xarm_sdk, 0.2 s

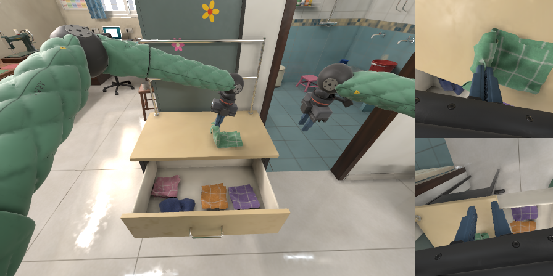R 705 -391 972, 20 1 -98, -98 -3 -20, 25. L 821 -52 895, -1 27 -96, 3 -96 -27, 2. Base. Head 0 39. Camera 149 -5 1365, 77 0 -64, 0 -100 0
right.set_servo_cartesian([704.9, -391.3, 971.5, -168.5, 0.1, -88.4])
right.set_gripper_position(193)
left.set_servo_cartesian([821.4, -51.8, 895.3, -164.2, -0.1, 1.6])
left.set_gripper_position(17)
base.move(0.0, 0.0, 0.0)
head.move(0.1, 39.0)

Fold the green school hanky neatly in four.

left.set_servo_cartesian([820.7, -63.7, 891.4, -159.7, -0.2, 2.1])
left.set_gripper_position(30)
